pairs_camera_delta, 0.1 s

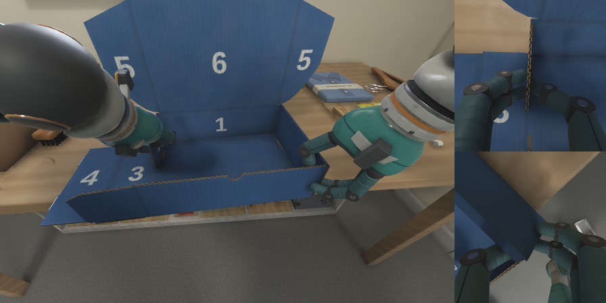R 149 47 307, -26 55 80, 73 65 -20, 2, tips 0 -7 139, 12 15 142, -12 9 142. L -149 -17 366, -6 15 99, 99 -7 8, 0, tips 0 6 142, 12 -11 146, -12 -11 145. Base. Head 0 42. Camera 1038, 0 -74 -67

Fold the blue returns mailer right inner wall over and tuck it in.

R: position x=-1 y=+2 z=+2 rotation rx=-0.2 ry=-0.4 rz=+0.6 grip=-2 thumb thumb_x=+0 thumb_y=+9 thumb_z=-4 index index_x=+0 index_y=-12 index_z=-4 middle middle_x=+0 middle_y=-6 middle_z=-2 | L: position x=+0 y=-1 z=-1 rotation rx=-0.2 ry=+0.1 rz=+0.0 grip=+5 thumb thumb_x=+0 thumb_y=+3 thumb_z=+0 index index_x=+0 index_y=-4 index_z=+0 middle middle_x=+0 middle_y=-4 middle_z=+0 | base forward=+0 left=+0 turn_left=+0.0
